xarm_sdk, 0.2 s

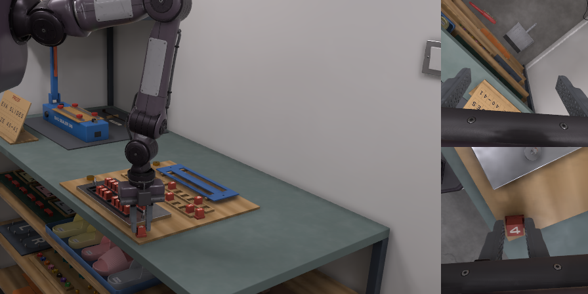R 22 -465 36, 0 0 -100, 45 -89 0, 25. L 443 319 364, 0 0 -100, 0 100 0, 110. Base. Camera -1256 -801 683, 95 10 -31, 13 -99 5
right.set_servo_cartesian([22.2, -465.5, 35.6, 179.9, -0.3, 26.6])
right.set_gripper_position(197)
left.set_servo_cartesian([442.5, 319.1, 364.3, 179.9, -0.1, 180.0])
left.set_gripper_position(850)
base.move(0.0, 0.0, 0.0)

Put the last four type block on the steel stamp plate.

right.set_servo_cartesian([22.2, -465.3, 35.8, 179.9, -0.3, 26.6])
right.set_gripper_position(0)
left.set_servo_cartesian([442.3, 319.3, 364.3, 179.9, 0.0, 179.9])
base.move(0.0, 0.1, 0.0)
